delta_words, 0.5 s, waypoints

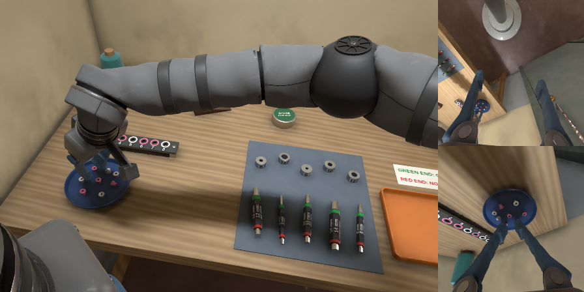R -238 527 444, -33 91 24, -59 0 -81, 18. L -84 287 32, 0 100 0, -74 0 -67, 124. Camera 576, 3 72 70, 100 -4 0

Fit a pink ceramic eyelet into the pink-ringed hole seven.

R down 29
